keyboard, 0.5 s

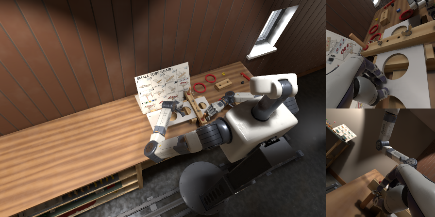R 407 1278 770, -59 71 -38, -51 -70 -50, 5, tips 15 33 124, 16 60 125, 6 44 74, -10 40 66, -21 40 59. L 187 1282 826, 7 99 9, -59 11 -80, 13, tips 16 -33 124, 21 -61 126, 4 -61 125, -13 -62 122, -27 -64 109. Base. Camera 1362, 5 84 55, 100 -6 0

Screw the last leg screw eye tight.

R> a2 f1 k34 e41 l23 L> z15
